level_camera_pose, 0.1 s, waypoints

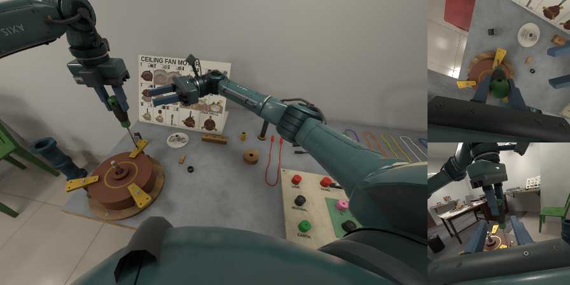R -178 253 439, -89 0 -45, -45 -1 89, 48. L -272 253 390, 0 100 0, 100 0 -5, 32. Base. Head -18 46. Camera 506, 0 72 70, 100 0 0
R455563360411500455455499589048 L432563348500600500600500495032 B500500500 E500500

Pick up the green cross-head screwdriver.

L432563348500600501600500495000 E502497
